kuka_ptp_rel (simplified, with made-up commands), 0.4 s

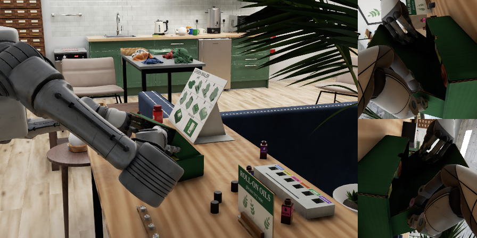R joints 30 57 -66 115 -42 -19 34, 581 -104 120, 88 13 -45, -3 98 21, 0, tips 17 39 134, 25 51 134, 6 56 135, -11 63 131. L joints 10 38 -39 126 17 -29 -43, 581 108 120, 88 -12 -45, 3 98 -21, 0, tips 16 -36 134, 20 -49 134, 6 -54 134, -11 -65 130. Torso joints 722. Base. Camera -139 -1224 571, 53 81 -26, 83 -55 -1

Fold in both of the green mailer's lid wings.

R: PTP_REL {A1 -6.53, A2 -3.38, A3 6.36, A4 -3.03, A5 -7.53, A6 5.04, A7 -0.50}
R: SET_thumb({thumb_x -0.7, thumb_y -2.1, thumb_z 0.8})
R: SET_index({index_x -1.3, index_y -2.9, index_z -1.2})
R: SET_ring({ring_x 0.0, ring_y -1.0, ring_z 0.0})
L: PTP_REL {A1 -2.00, A2 -0.32, A3 -0.85, A4 -1.96, A5 -1.97, A6 4.83, A7 -2.89}
L: SET_thumb({thumb_x -0.7, thumb_y 1.6, thumb_z 0.8})
L: SET_index({index_x -0.2, index_y -1.7, index_z 0.7})
